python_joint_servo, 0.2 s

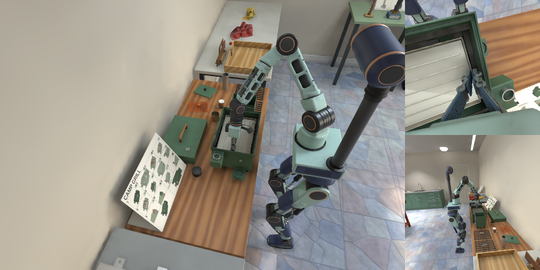R joints 48 41 52 128 -41 31 34, 406 38 155, 1 20 -98, 1 98 20, 4. Torso joints 397. Base. Camera 301 971 1304, 19 -65 -74, -97 -23 -5
arm.servo_j([0.829, 0.714, 0.911, 2.233, -0.710, 0.533, 0.596])
arm.gripper.move(0.004)
torso.move(0.397)
base.move(0.000, 0.000, 0.000)

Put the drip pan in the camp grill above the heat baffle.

arm.servo_j([0.855, 0.730, 0.922, 2.230, -0.702, 0.538, 0.571])
arm.gripper.move(0.019)
